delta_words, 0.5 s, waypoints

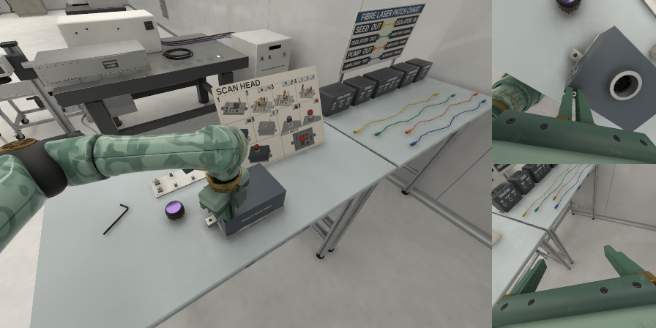R 590 343 247, 31 65 70, 92 0 -40, 110. L -44 432 279, 0 100 2, 58 -2 81, 8. Base. Camera 531, 0 69 72, 100 0 0

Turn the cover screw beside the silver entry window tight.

R right 0 L right 1 up 1 near 1 cw 67 tipleft 2 close 8
